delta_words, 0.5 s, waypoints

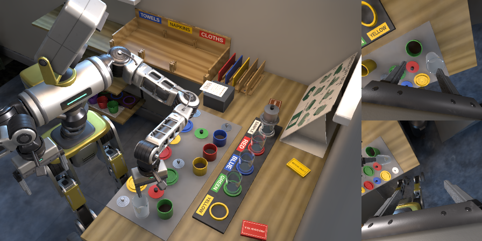R -402 860 594, 0 100 0, -72 0 -70, 110. L -118 1064 682, 0 100 0, -94 0 -34, 77. Base. Camera 1209, -1 73 69, 100 2 0

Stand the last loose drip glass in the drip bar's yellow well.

R right 0 L left 44 down 22 near 12 tipaway 0 B500500500
